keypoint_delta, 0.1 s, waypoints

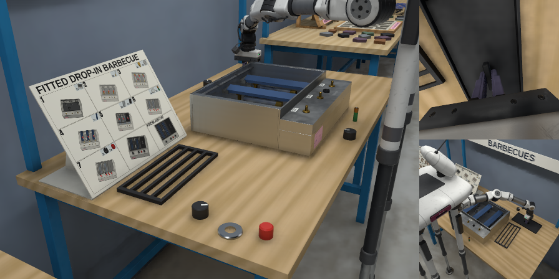R 160 527 1828, 0 100 0, -86 0 51, 12. Base. Camera 543, -1 42 91, 100 2 0

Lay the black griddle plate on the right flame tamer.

R500493501490500504511500492 B500500500
